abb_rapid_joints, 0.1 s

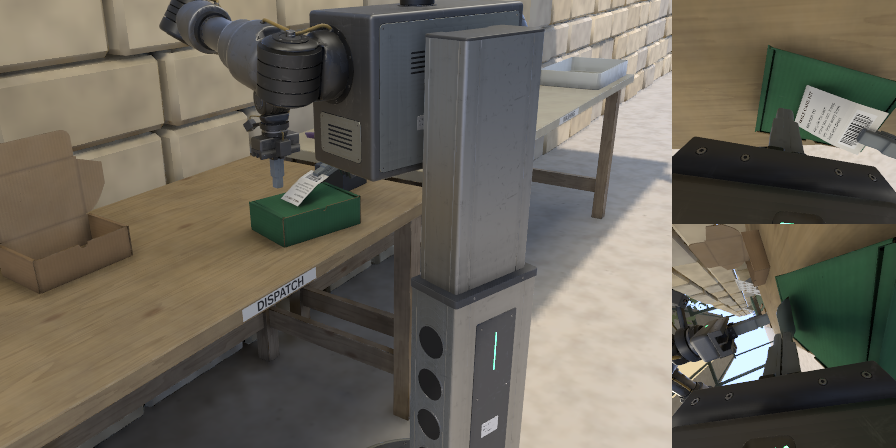R joints 57 43 -85 97 -24 25 -42, 486 -69 134, -3 94 -34, 1 -34 -94, 0. L joints 102 3 -121 99 -59 7 7, 484 54 138, 0 0 -100, 4 -100 0, 0. Torso joints 794. Base. Camera -861 831 645, 76 -53 -37, -58 -81 -3
T_ROB_R: MoveAbsJ [57.5,42.7,-85.4,97.0,-23.8,24.7,-41.9], vmax, fine, tool0;
T_ROB_R: g_MoveTo 0.1;
T_ROB_L: MoveAbsJ [101.6,3.3,-120.7,99.2,-58.9,6.8,6.6], vmax, fine, tool0;
T_ROB_L: g_MoveTo 0.0;
Set_torso [793.6];
Set_base [0.0,0.0,0.0];

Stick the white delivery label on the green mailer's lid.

T_ROB_R: MoveAbsJ [55.7,41.6,-86.2,93.5,-23.0,26.4,-44.5], vmax, fine, tool0;
T_ROB_R: g_MoveTo 0.4;
T_ROB_L: MoveAbsJ [101.4,2.8,-120.7,98.7,-58.9,6.8,6.7], vmax, fine, tool0;
